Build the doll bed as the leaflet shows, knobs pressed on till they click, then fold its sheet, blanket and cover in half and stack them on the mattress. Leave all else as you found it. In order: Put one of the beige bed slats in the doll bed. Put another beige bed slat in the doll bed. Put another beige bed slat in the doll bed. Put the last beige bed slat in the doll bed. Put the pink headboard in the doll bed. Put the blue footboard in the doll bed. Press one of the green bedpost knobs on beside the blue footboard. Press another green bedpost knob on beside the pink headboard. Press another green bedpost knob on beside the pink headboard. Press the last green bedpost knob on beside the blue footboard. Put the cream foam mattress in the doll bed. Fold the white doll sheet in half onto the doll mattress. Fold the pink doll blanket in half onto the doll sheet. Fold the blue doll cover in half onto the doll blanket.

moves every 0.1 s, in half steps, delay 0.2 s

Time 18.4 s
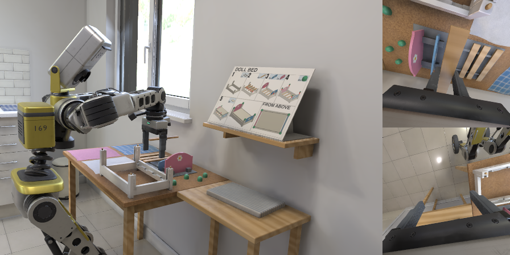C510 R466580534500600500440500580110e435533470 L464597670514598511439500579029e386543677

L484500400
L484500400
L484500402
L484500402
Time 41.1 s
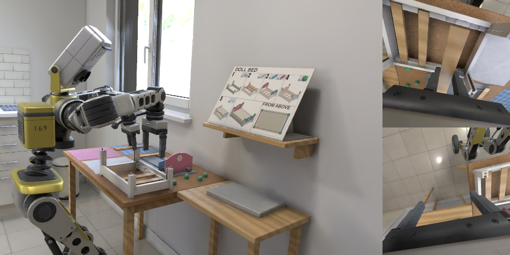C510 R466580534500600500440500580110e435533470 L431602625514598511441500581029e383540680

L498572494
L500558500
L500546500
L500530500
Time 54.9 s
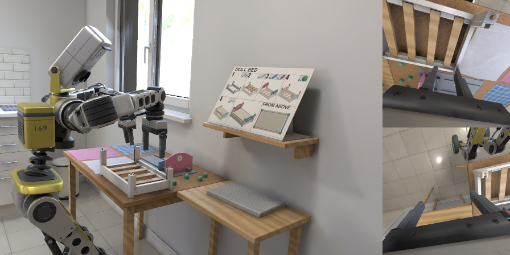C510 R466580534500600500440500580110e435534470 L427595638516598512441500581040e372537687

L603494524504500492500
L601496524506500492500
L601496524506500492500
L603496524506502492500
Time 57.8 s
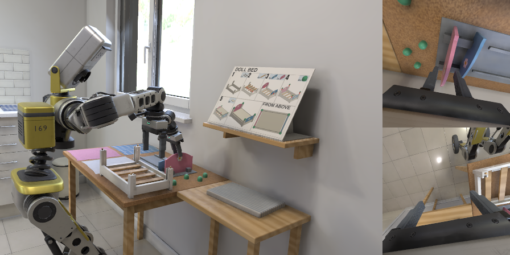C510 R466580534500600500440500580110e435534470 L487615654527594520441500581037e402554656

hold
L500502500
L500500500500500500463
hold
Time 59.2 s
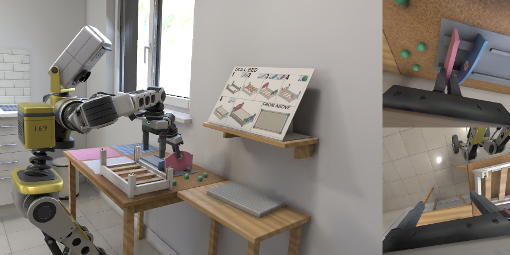C510 R466580534500600500440500580110e435534470 L487615654527594520441500581007e402554656

L500424500
L500412500
L498404500
L490402498
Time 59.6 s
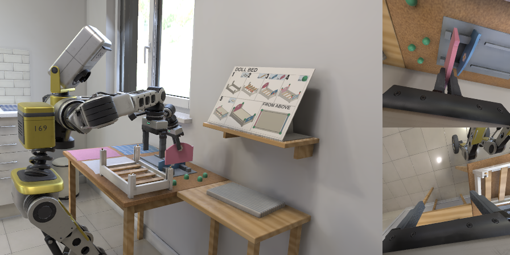C510 R466580534500600500440500580110e435534470 L487602654527594520441500581007e401547657

L466414495
L438434493
L416462492
L404486490
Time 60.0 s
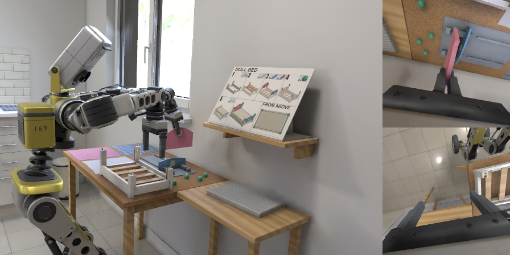C510 R467580534500600500440500580110e435534470 L484582653527594520441500581007e399536660

L398500488
L396502488
L396504488
L398504488e439488543
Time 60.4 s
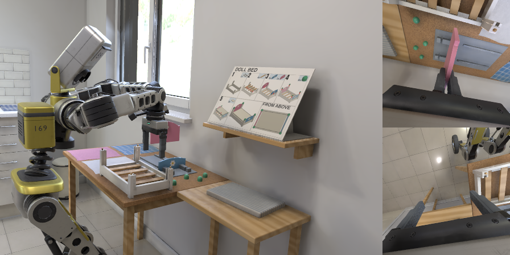C510 R466580534500600500440500580110e435534470 L464577651528594520441500581007e386531675

L398502486
L396502486
L398504488
L400504488500498500500
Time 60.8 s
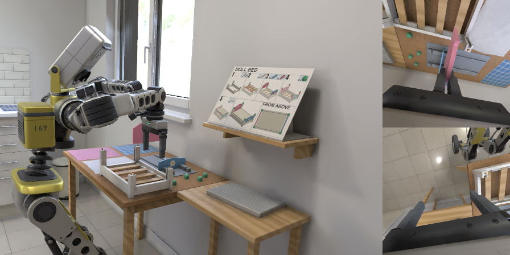C510 R466580534500600500440500580110e435533470 L442577648528594520441500581007e372529684

L406502488
L416502490
L434510492
L452520493
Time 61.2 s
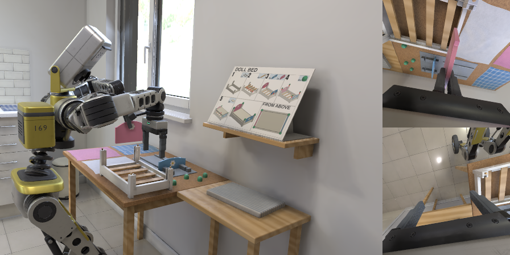C510 R466580534500600500440500580110e435533470 L421577646528594521441500581007e359529690

L474530495
L492532498e500510502
L500526500e502506500
L500516500
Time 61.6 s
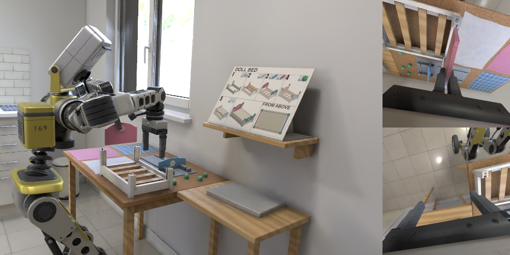C510 R466580534500600500440500580110e435533470 L410581644528594521441500581007e354530693

hold
L500502500
hold
hold
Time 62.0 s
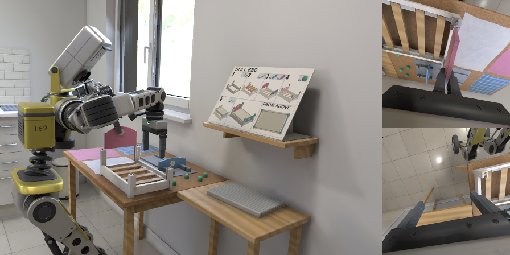C510 R466580534500600500440500580110e435533470 L410585644528594520441500580007e354532693

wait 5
L500502500
L500504500
L500508500
L500510500
L500510500
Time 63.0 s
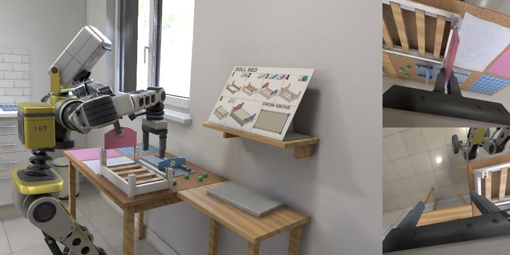C510 R466580534500600500440500580110e435533470 L410586644528594520441500580007e354532693

L500508500
L500508500
L500506500
hold
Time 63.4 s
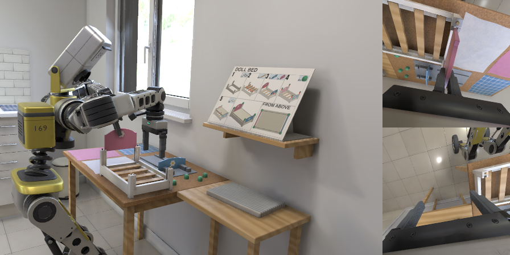C510 R466580534500600500440500580110e435533470 L410588645528594520441500580007e354533693

hold
L500500500
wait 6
L500508500
L500516500
L500524500
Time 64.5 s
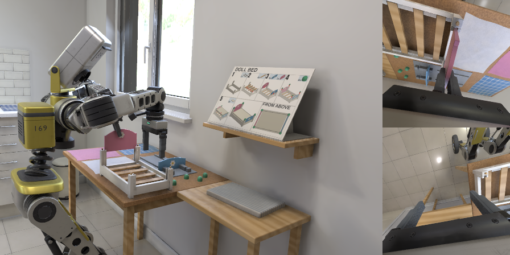C510 R466580534500600500440500580110e435533470 L410589645528594520441500580007e355534693

L500528500
L500530500
L500530500
L500530500
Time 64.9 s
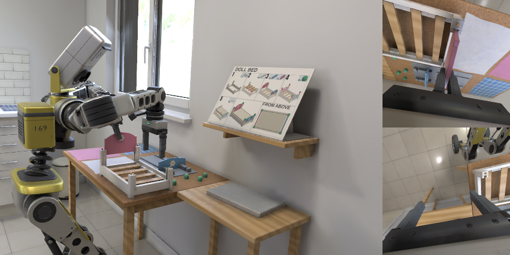C510 R466580534500600500440500580110e435533470 L410594645528594520441500580007e355536693

L500530500
L500530500
L500528500
L500526500
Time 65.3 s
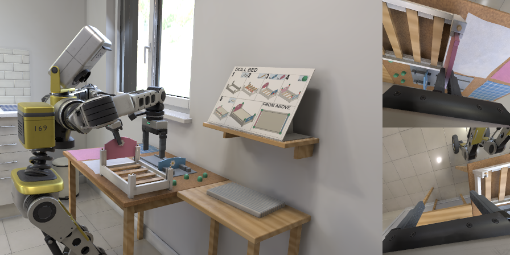C510 R466580534500600500440500580110e435533470 L410600645528594520441500580007e356540694

L500520500
L500514500
L500512500
L500508500
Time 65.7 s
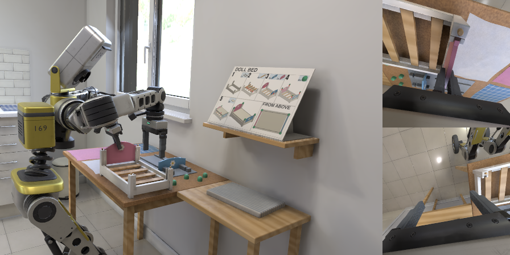C510 R466580534500600500440500580110e435533470 L410606645528594520441500580007e357544694

L500506500
hold
L498506500
hold
hold
